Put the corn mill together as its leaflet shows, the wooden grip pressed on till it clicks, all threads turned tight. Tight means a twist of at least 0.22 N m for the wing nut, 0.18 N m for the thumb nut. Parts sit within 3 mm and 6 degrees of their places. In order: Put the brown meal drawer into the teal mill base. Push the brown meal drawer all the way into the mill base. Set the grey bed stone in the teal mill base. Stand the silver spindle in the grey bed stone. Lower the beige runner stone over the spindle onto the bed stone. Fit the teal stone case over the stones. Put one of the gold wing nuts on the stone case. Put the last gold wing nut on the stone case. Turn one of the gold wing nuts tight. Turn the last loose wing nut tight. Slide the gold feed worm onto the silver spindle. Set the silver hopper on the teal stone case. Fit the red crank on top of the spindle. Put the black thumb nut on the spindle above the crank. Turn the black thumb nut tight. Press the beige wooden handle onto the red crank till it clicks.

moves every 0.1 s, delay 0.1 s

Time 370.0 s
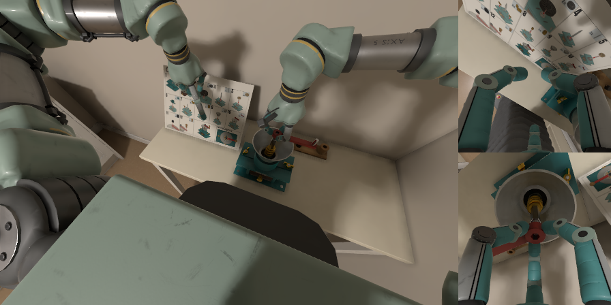C558 R541596325504600504485497599021t500483645i516510645m483510646e598523289 L474585362506595531566472570078t500519646i517490647m410448634e402527326

R501505499
R501505499
R501505498
R501504498
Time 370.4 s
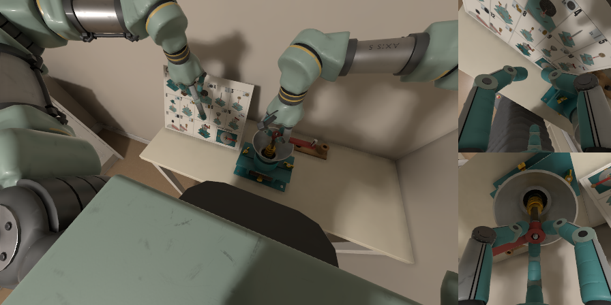C558 R541598325505600504483497599021t500483645i516510645m483510646e598524289 L474585362506595531566472570078t500519646i517490647m410448634e402527326

R500504498t499527484i466481474m537481469
R500505498
R500504498
hold
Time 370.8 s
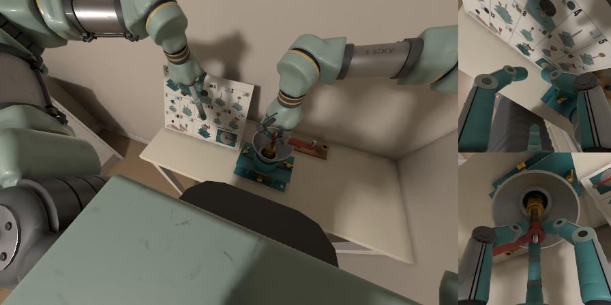C558 R541601325505600504483497599021t500483645i516510645m483510645e598526290 L474585362506595531566472570078t500519646i517490647m410448634e402527326

hold
Rt499521489i473485482m530485479
Rt500507497i490494496m511494495
Rt500499500i501500500m499500500
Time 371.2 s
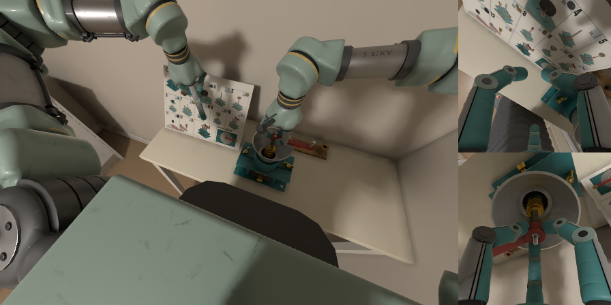C558 R540601325505600504483497599021t500483646i516510645m483510646e598526290 L474585362506595532566472570078t500519646i517490647m410448634e402527326

Rt500498500i501501500m498501500
Rt500497500i502502500m498502500
Rt500496500i503502500m498502500
Rt500494500i505502500m497502500
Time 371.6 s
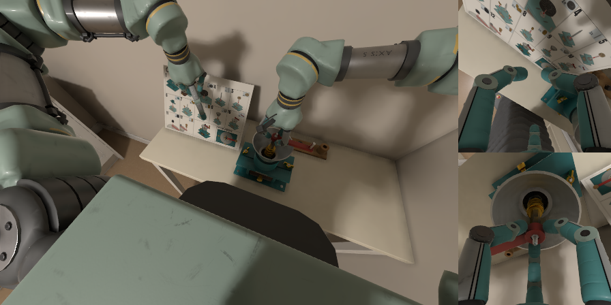C558 R541601325505600504483497599028t500480646i518511646m479512646e598526290 L474585362506595531566472570078t500519646i517490647m410448634e402527326

Rm497502500
Rm499501500
Ri501500501
Rt500499501
hold
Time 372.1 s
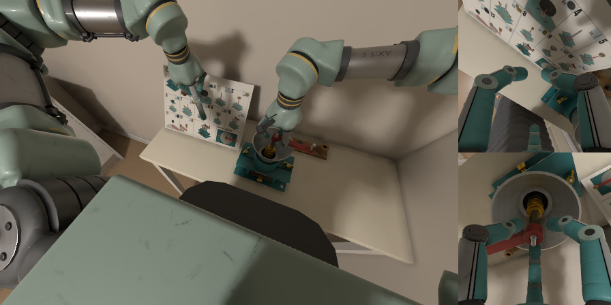C558 R541601325505600504483497599037t500474647i523513647m477513646e598526290 L474585362506595531566472570078t500519646i517490647m410448634e402527326

R501497499
R501487499
R503476498501501500500
R515468498505506501500
R531469499510512503500
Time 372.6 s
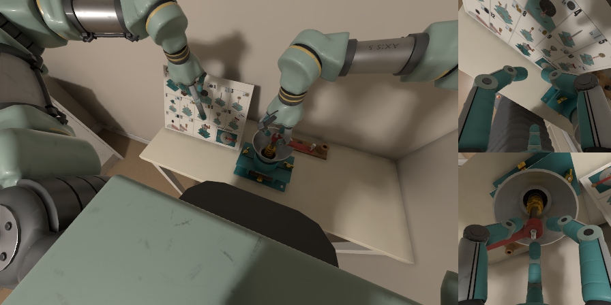C558 R541597325505600504484497599037t500474647i523513647m477513646e598524289 L474585362506595531566472570078t500519646i517490647m410448634e402527326

R550482506515521505500
R563498514517528507500
R563522523511532507500e542532476
R556541531503534507500e526543491
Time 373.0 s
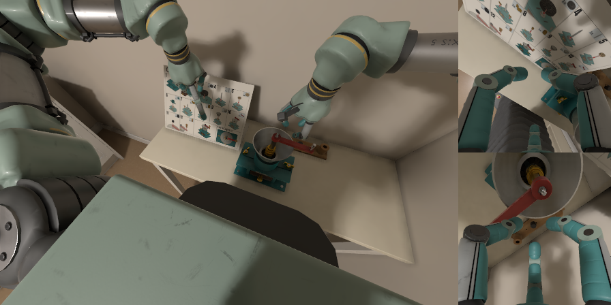C558 R556592328502598519507481598037t500474647i523513647m477513646e611522280 L474585362506595532566472570078t500519646i517490647m410448634e402527326

R548554536496534507500e510549505
R544560538492535506500e500551512
R542562538491534505500e491549517
R541562537491534505500
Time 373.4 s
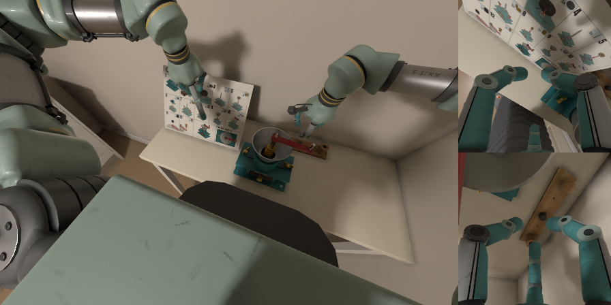C558 R572609340501599514545487588037t500474647i523513647m477513646e617536278 L473585362506595531566472570078t500519646i517490647m410448634e401527326

R541562536491534504500
R539560534491532503500
R531555526493525501500
R520547516496517500500
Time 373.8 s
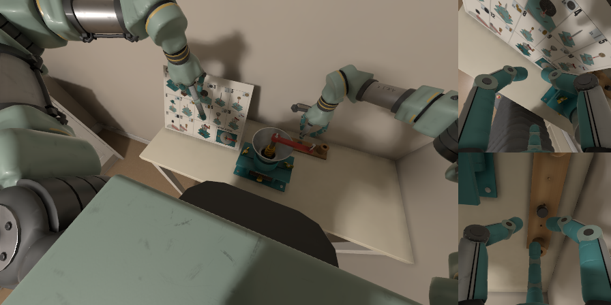C558 R585629352500600502575498566037t500474647i523513647m477513646e611551285 L473585361506595532566472570078t500519646i517490647m410448634e401527326

R510532507
hold
hold
hold
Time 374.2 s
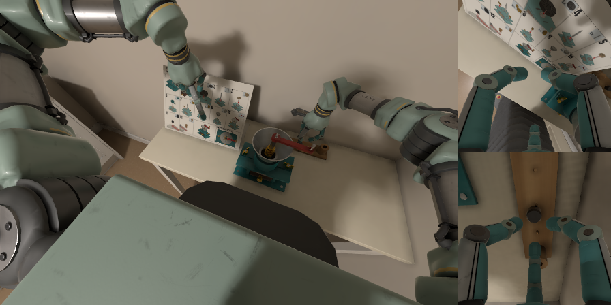C558 R589640355500600500582500558037t500474647i523513647m477513646e605560288 L473585361506595531566472570078t500519646i517490647m410448634e401527325

hold
hold
R499508499
R499517498
R499525498
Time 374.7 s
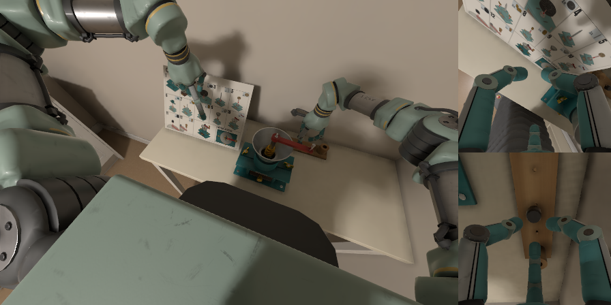C558 R589641355500600500582500558037t500474647i523513647m477513646e604561289 L473585362506595531566472570078t500519646i517490647m410448634e401527326

R499527498
R500525498
R500521498
R500513498
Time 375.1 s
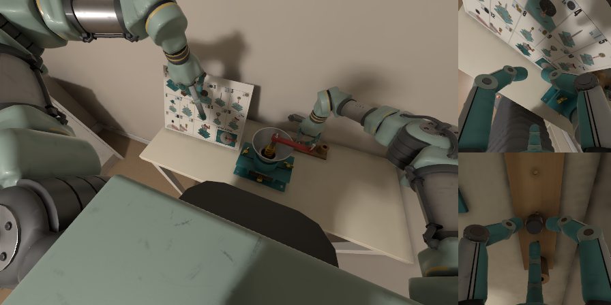C558 R589650355500600500582500558037t500474647i523513647m477513646e601568289 L473585361506595531566472570078t500519646i517490647m410448634e401527325

hold
hold
hold
hold
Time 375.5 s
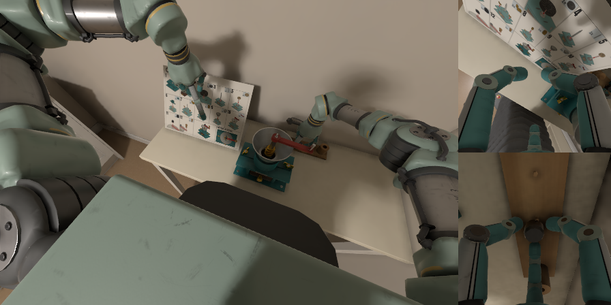C558 R588653355500600500582500558037t500474647i523513647m477513646e601569289 L473585361506595531566472570078t500519646i517490647m410448634e401527325

Rt500509500i492496500m506496501
Rt500512500i490494500m509494501
Rt500509500m510494500
Rt500504498i495497497m505497497
Rt500508495i489494493m511494493
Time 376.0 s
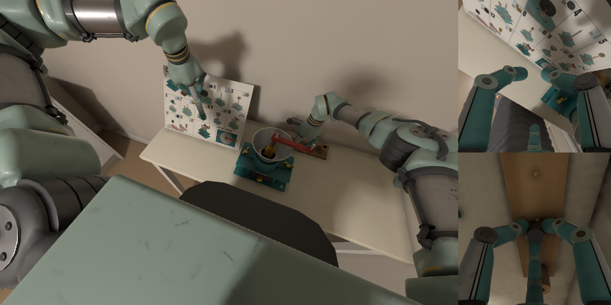C558 R588653355500600500581500558023t500481648i517510648m482510648e601569289 L473585361506595531566472570078t500519646i517490647m410448634e401527326

Rt500513493i483491490m516491490
R500494498i484491491
R500486498
R495469498500497501500
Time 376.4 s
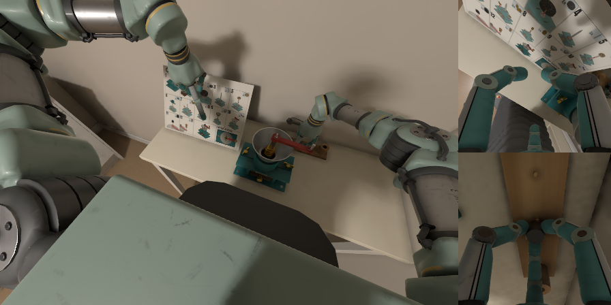C558 R588652355500600500581500558021t500482646i516509646m483510646e601569289 L473585361506595531566472570078t500519646i517490647m410448634e401527325

R486450499500491501500
R475435498500485500500
R467427495500481500500
R462426489500479500500
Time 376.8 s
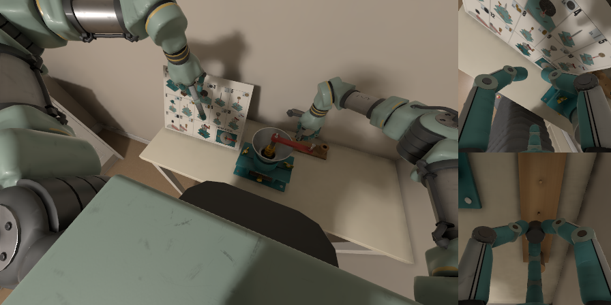C558 R582634355500600500573500568021t500482646i516509646m483510646e603556290 L473585361506595531566472570078t500519646i517490647m410448634e401527325

R459428482499478500500
R456432474499478500500e500458498
R454436467499478500500e499458496
R453439462500478500500e499461495
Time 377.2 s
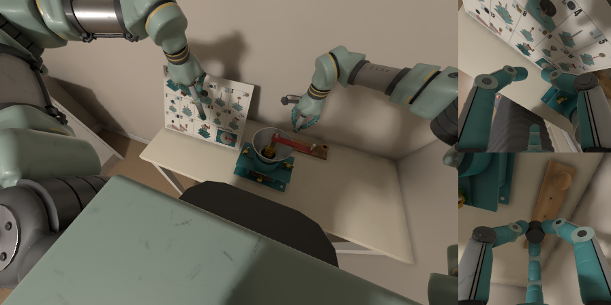C558 R570614350500600500557500582021t500482646i516509646m483510646e604543289 L473585361506595531566472570078t500519646i517490647m410448634e401527325

R452442458500478501500
R451445455500478501500
R451448452499479501500
R456457455499481500500
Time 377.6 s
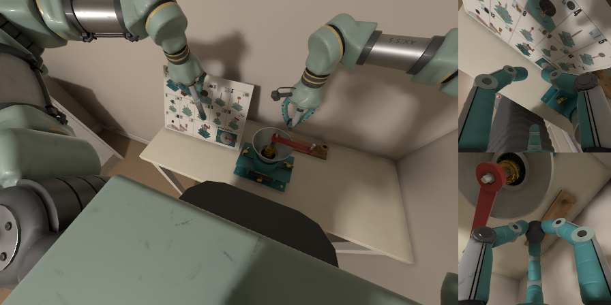C558 R554596337500600501535500594021t500482646i516509646m483510646e604530287 L474585361506595531566472570078t500519646i517490647m410448634e401527326

R464471463499484500500
R476485474500489500500
R487494485
hold
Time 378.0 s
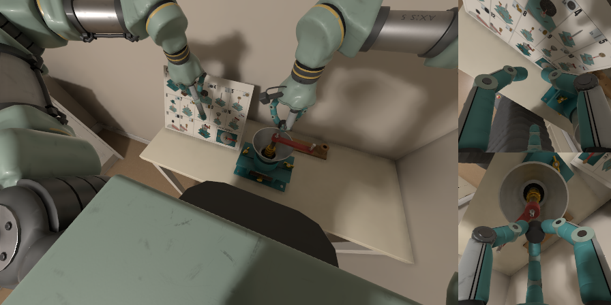C558 R543587326500600500518500598021t500482646i516509646m483510646e601522287 L474585362506595532566472570078t500519646i517490647m410448634e402527326

hold
hold
R500499498499500500500
hold
hold
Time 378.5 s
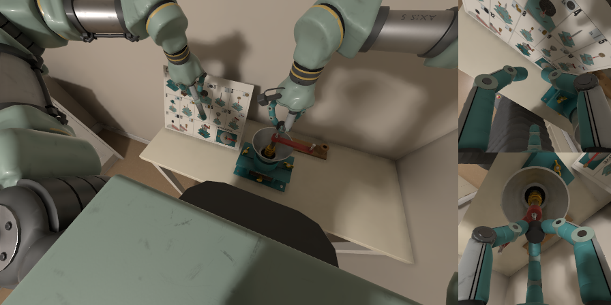C558 R542587325500600500517500598021t500482646i516509646m483510646e601522287 L474585362506595531566472570078t500519646i517490647m410448634e402527326

hold
R501500497501500501500
R500502496501500502500
R500504496
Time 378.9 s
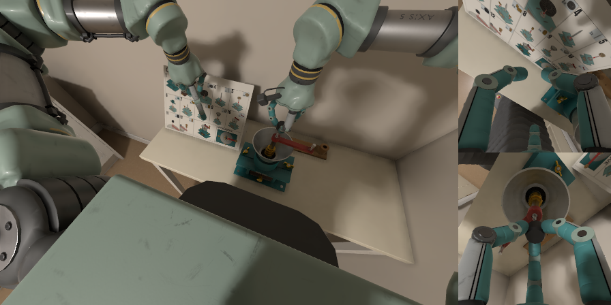C558 R542587325500600499517501598021t500482646i516509646m483510646e601522287 L474585362506595531566472570078t500519646i517490647m410448634e402527326

R500505497
R500505498501500501500
R500505498
R500505498
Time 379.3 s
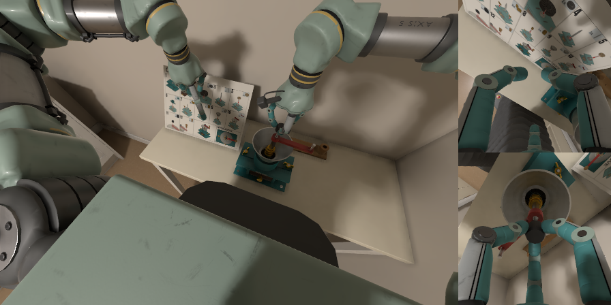C558 R541589325498600500517500598021t500482646i516509646m483510646e602523287 L474585362506595531566472570078t500519646i517490647m410448634e402527326

R501505498
R501506499
R501506499
R501506498
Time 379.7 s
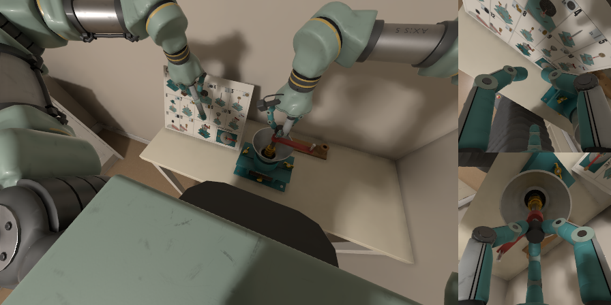C558 R541591325498600501517500598021t500482646i516509646m483510646e602525287 L474585362506595531566472570078t500519646i517490647m410448634e402527326

R500506498
R500505498
R500505498
R500505498
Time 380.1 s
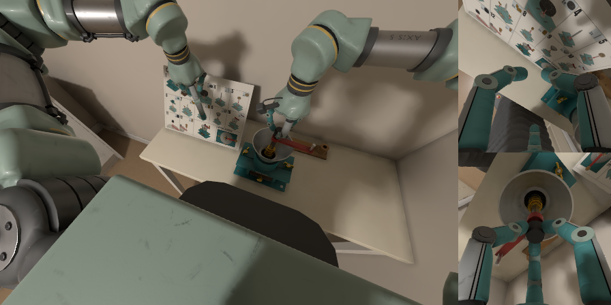C558 R541593325498600501517500598021t500482646i516509646m483510646e602526287 L474585362506595531566472570078t500519646i517490647m410448634e402527326

R500506498
R501506499
R501505499
R501503499
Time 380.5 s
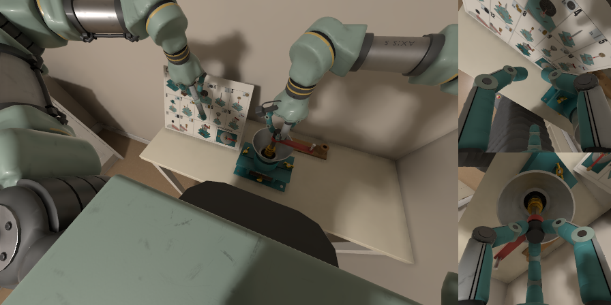C558 R541595325498600501517500598021t500482646i516509646m483510646e602528288 L474585362506595531566472570078t500519646i517490647m410448634e402527326

hold
R501499498
hold
hold
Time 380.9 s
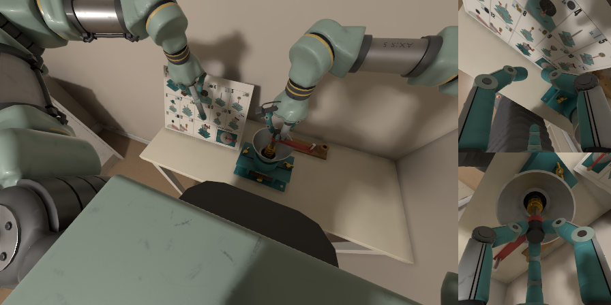C558 R541595325498600501517500598021t500482646i516509646m483510646e602528288 L474585362506595532566472570078t500519646i517490647m410448634e402527326

hold
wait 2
R500499498500524500500
R500499498499549500500
R500499499498568500500
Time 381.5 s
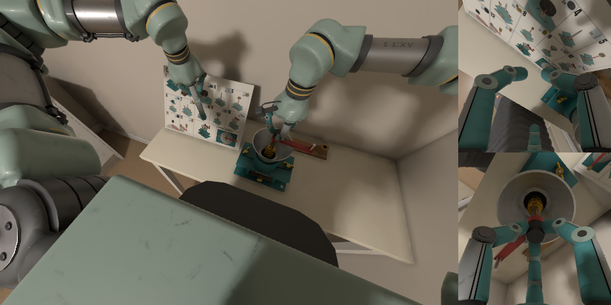C558 R541595325498600501522500598021t500482646i516509646m483510646e603528288 L474585362506595531566472570078t500519646i517490647m410448634e402527326

R501499499498575501500
R501499499498578501500
R501499498499579501500e502519503
R501499498498579500500
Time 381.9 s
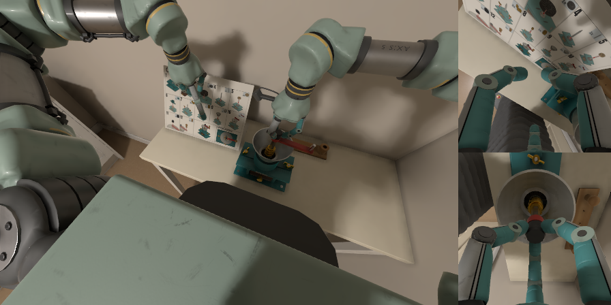C558 R541595325498600500584502554021t500482646i516509646m484510646e603531288 L474585362506595531566472570078t500519646i517490647m410448634e402527326

R501499498498579500500
R501499498498579500500
R501499498498579500500
R501499498499578500500
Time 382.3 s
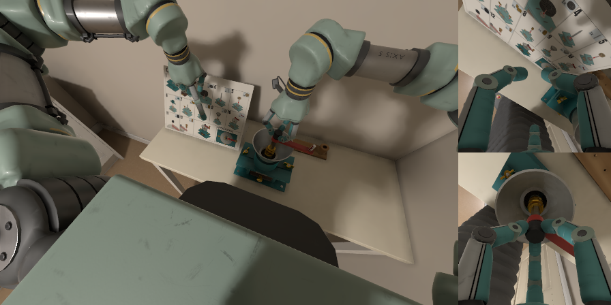C558 R541596325498600500595502469021t500482646i517509646m484510646e604537289 L474585362506595531566472570078t500519646i517490647m410448634e402527326

R501500498498578500500i483492491m514491493e499521503
R501499497498578500500
R501500497498579501500
R500500497498579500500
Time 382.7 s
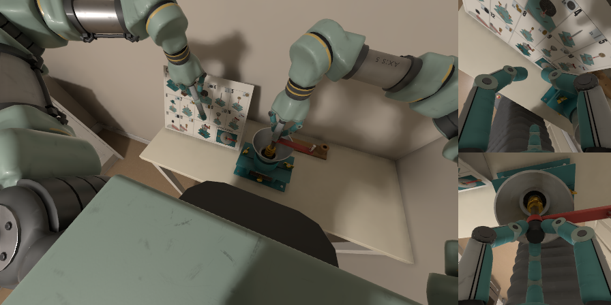C558 R541595325498600501537501407021t500482646i516509646m483510646e604543290 L474585361506595531566472570078t500519646i517490647m410448634e402527326

R500500498498579500500e497523504
R500499498498579500500
R500499498498579501500
R500499499498578501500
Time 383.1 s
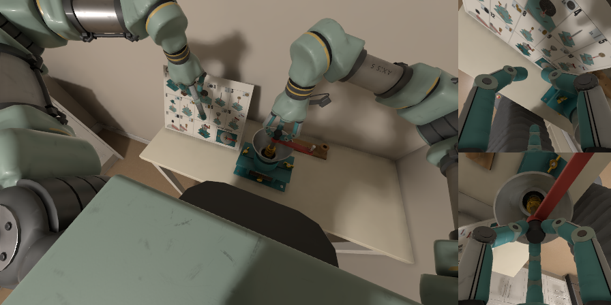C558 R541595325498600501443499418021t500482646i516509646m483510646e602551291 L474585362506595531566472570078t500519646i517490647m410448634e402527326

R500500499498578501500e493523503
R500500499498577500500
R500500498498576500500
R501500498498575500500e495516501
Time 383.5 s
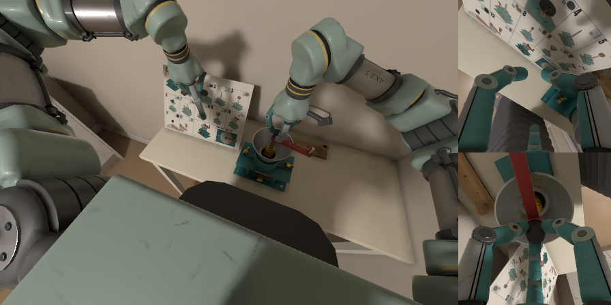C558 R541595325498600501402498480021t500482646i516509646m483510646e601556291 L474585362506595531566472570078t500519646i517490647m410448634e401527326

R501500498499575500500e496509501
R501499498499576501500
R501500498499576501500
R501500499499558501500
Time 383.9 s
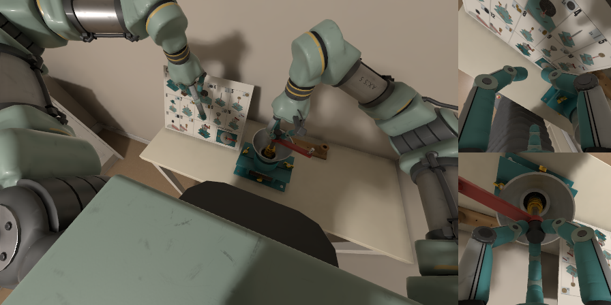C558 R541596325498600501427498568021t500482646i516509646m483510646e600562292 L474585362506595532566472570078t500519646i517490647m410448634e402527326

R500500499499535500500
hold
hold
hold
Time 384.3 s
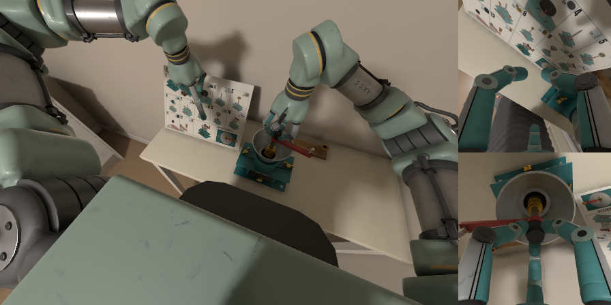C558 R541596325498600501460499591021t500482646i516509646m483510646e599563292 L474585362506595531566472570078t500519646i517490647m410448634e402527326

hold
Rt500507497i489495495m508494496
Rt500501499i498499499m502499499
Rt500499500i501501500m499501500
Rt500498500i502501500m498501500
Rt500497500i503502500m497502500
R501499498t500493500i505503500m495503500
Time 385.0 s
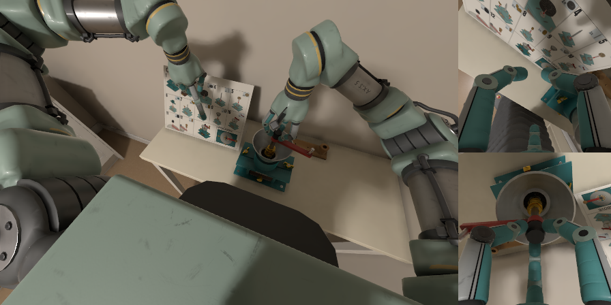C558 R541596325498600501461499592025t500481646i518510646m482511646e598564292 L474585362506595531566472570078t500519646i517490647m410448634e402527326

Rt500492500i506504500m494503500
R501498498t500494500m496502500
hold
hold
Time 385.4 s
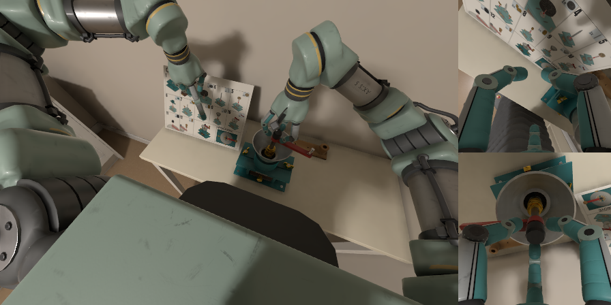C558 R541596325498600501460499592039t500473646i523513646m476514646e599564292 L474585362506595531566472570078t500519646i517490647m410448634e402527326

R501495499
R501488499e502486501
R501480499e504477501
R501475498e504472501
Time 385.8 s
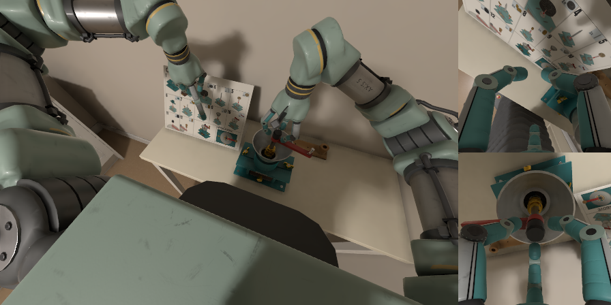C558 R541594325498600501460499592040t500472646i524514646m476514646e599562292 L474585362506595531566472570078t500519646i517490647m410448634e402527326

R500475498
hold
R500491498
hold
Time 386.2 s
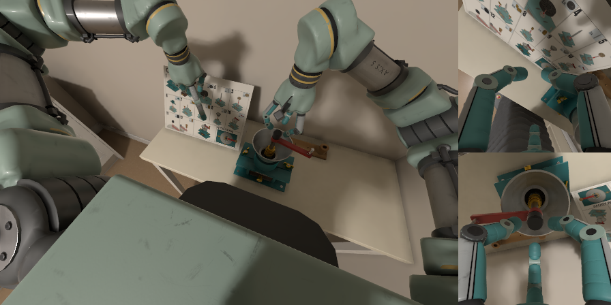C558 R541588325498600501460499592040t500472646i524514646m476514646e599555292 L474586362506595532566472570078t500519646i517490647m410448634e402527326

hold
R512498493503493505500t500502500i498499500m502499500 L509493494498491497500t500508501i508496500m516509510
R523499486506486510500t500504500i496498500m504498500 L518488489496481494500t500510500i509495500m528516512
R536500479510478515500 L531487483494470492500t500509500m527515510
R543500475513474517500t500504500i496498500m504497500 L540490478493464491500i504498500m518511505
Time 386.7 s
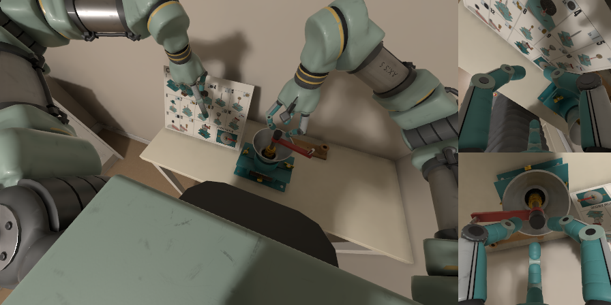C558 R544587323494600503455495589037t500474646i523514646m477513646e604556290 L476584360507595530559472575076t500525647i521488647m423455642e404527326

R547501473515472517500t500500501i499499500m501499500 L546493475492460490500m513508501
R547501473517471517500t500504499i495497498m505497498 L547495475492459490500m511507500
R546501473519471516500t500502500i498499500m502499500 L546497475492458490500m510506500
R543501474520473515500t500504498i495497498m505497498 L546498474492458491500m511506500
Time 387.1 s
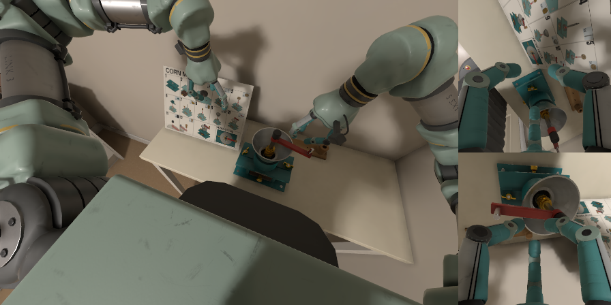C558 R557588316473595513434472569030t500477647i520512646m481511646e621568273 L488582354505597525520475595065t500529646i525486647m445468647e415525333

R537505477518478512500t500501501i500500501m500500501 L546499474492457492500m511506500
R528509482514483508500t500504499i496497498m504497498 L547499473492457492500m511506500
R517508489509490505500t500499501i502501501m498501501 L547499474493457493500m510506500
L547499474493457493500m510506500
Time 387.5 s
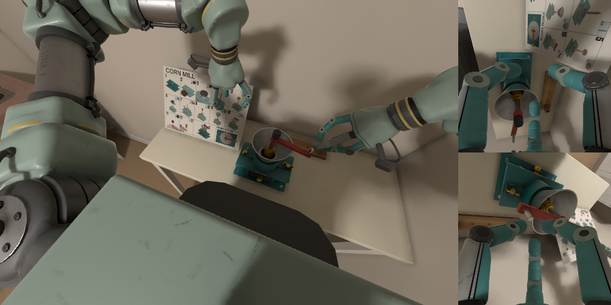C558 R569589309454586522425450542023t500480646i517510646m484509646e632578251 L504582346504598518472484595056t500529646i525486647m457475646e431526340

L546499475493457494500m510506500
L546499475492457495500m510506500
L546499475492457496500i499500500m504502500
L546499474493457497500t500495498i493504497m505502498
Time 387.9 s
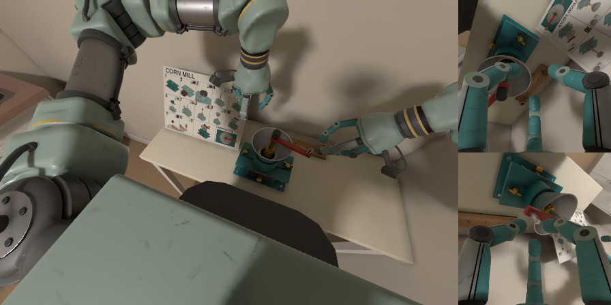C558 R571591308452584523424446537026t500479646i518510646m482510646e633580247 L519582337503599512431494572047t500529646i525486647m468482647e448529343

L546499474493457498500t500500501i500499500m503501500
L545500475493458499500t500501500i501499500m504502500
L536506479494466500500
L525512485495476501500t500501500
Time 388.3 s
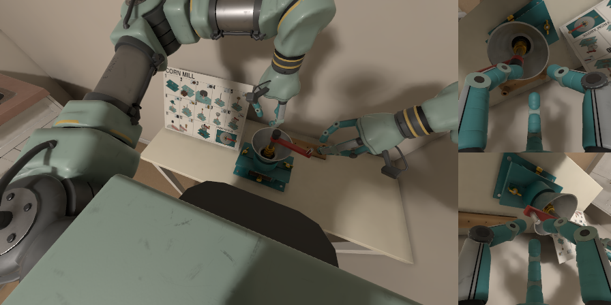C558 R571591308452584523424446537026t500479646i518510646m482510646e633579247 L534582329501600505405500532042t500528647i523486646m473484646e465533343

L513511491497486501500m501501500
L505507496
hold
hold
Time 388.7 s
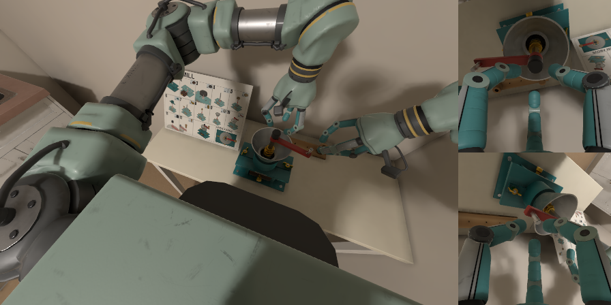C558 R571591308452584523424446537026t500479646i518510646m482510646e633579247 L541585325499600500401499510042t500529646i525486646m475485646e473537342

hold
hold
hold
hold
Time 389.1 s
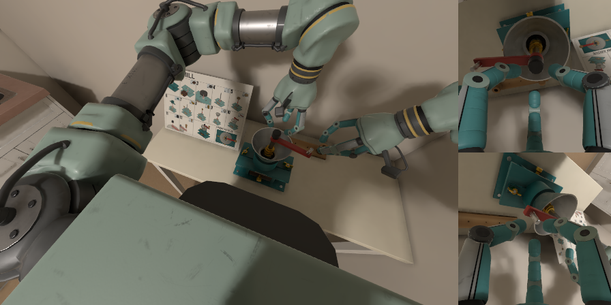C558 R571591308452584523424446537026t500479646i518510646m482510646e633579247 L541586325500600500400500510042t500529647i525486646m475485646e474537342

R497500500 L497498500
hold
hold
hold
L498499499
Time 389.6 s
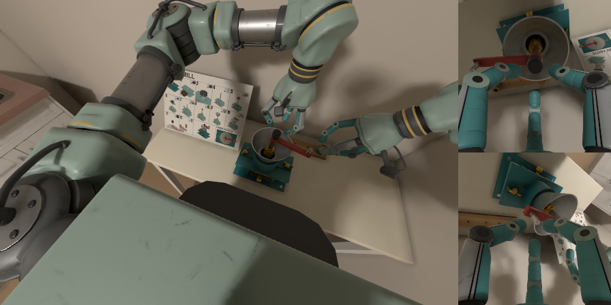C558 R570591308452584523424446537026t500479646i518510646m482510646e633580247 L541586325500600500400500510042t500529647i525486646m475485646e473537342

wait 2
R495503501 L498505499
R492508502 L497511500
R488514503500499499500 L497518500
R487516504 L497521500
R487516504 L498521499
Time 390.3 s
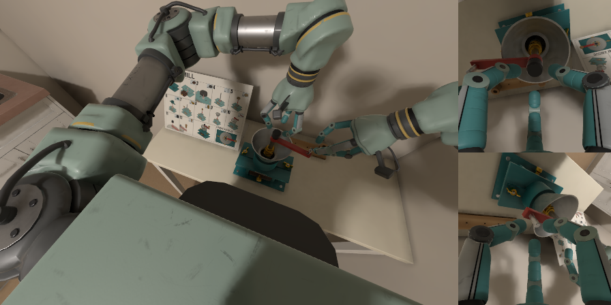C558 R569593309452584523424446537026t500479646i518510646m482510646e632581248 L541589326500600500400500510042t500529647i525486646m475485646e473539343

R489514504 L498519499
R492509502 L498512499
hold
hold
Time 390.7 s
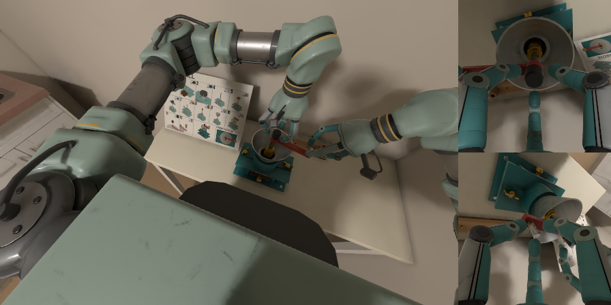C558 R565599310452585523423447536026t500479646i518510646m482510646e630585249 L540595325500600500400500510042t500529647i525486646m475485646e473544343

hold
hold
Rt500505500i497498500m504498500 Lt500492500i493504500m506504500
Lt500488500i490506500m510506500
Rt500505500i496498500 Lt500488500i490506500
